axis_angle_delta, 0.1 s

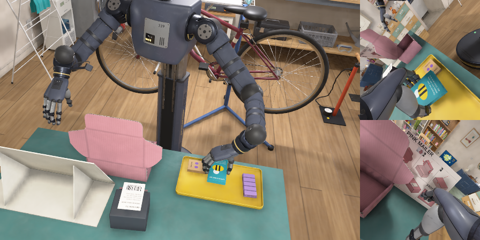R 596 -151 189, 0 0 -100, 97 24 0, 96, tips 15 -12 123, 21 106 124, 4 106 125, -13 107 122, -28 104 102. L 478 462 68, 14 3 -99, -19 98 0, 64, tips 16 -6 124, 21 -85 125, 4 -85 125, -13 -85 122, -27 -82 109. Base. Camera 1345 619 969, -74 -28 -62, -41 91 7

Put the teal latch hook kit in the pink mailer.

right position: 0.1 0.0 0.0; thumb: 0.0 0.0 0.0; index: 0.0 0.0 0.0; middle: 0.0 0.0 0.0; ring: 0.0 0.0 0.0; little: 0.0 0.0 0.0
left position: 0.6 -4.8 1.5; rotation: -0.01 0.02 1.00 0.5; gripper: 4.9; thumb: 0.0 -2.1 -0.2; index: 0.0 1.2 -0.1; middle: 0.0 0.7 -0.1; ring: 0.0 0.2 0.0; little: 0.0 -0.1 0.0
base: 0.0 0.0 0.0
